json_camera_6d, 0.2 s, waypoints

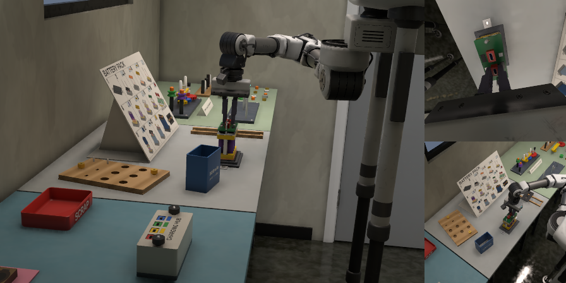R 50 -66 1775, -5 96 27, -99 -9 12, 13. Base. Camera 548, 4 -96 -28
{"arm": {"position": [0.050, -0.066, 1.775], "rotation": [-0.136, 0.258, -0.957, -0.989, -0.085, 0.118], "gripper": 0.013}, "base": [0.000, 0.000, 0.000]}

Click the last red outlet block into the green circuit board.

{"arm": {"position": [0.050, -0.065, 1.776], "rotation": [-0.136, 0.262, -0.956, -0.990, -0.079, 0.119], "gripper": 0.007}, "base": [0.000, 0.000, 0.000]}
